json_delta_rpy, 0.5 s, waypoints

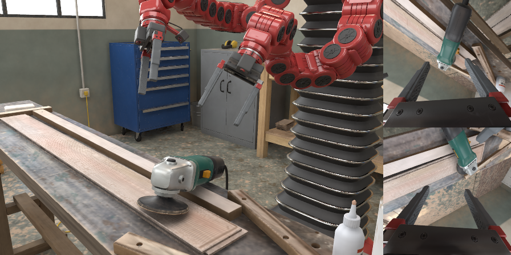R 775 -32 233, 40 36 -84, 22 86 47, 80. L 680 113 176, 65 0 -76, -53 72 -45, 80. Camera 1233 645 355, -63 -72 -27, -75 66 0

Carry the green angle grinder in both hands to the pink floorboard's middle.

{"right": {"position": {"x": 14.2, "y": 138.9, "z": -11.2}, "rotation": {"roll": -20.7, "pitch": -16.2, "yaw": 33.0}}, "left": {"position": {"x": -41.0, "y": -26.8, "z": 9.8}, "rotation": {"roll": 18.2, "pitch": -2.1, "yaw": -13.9}}}
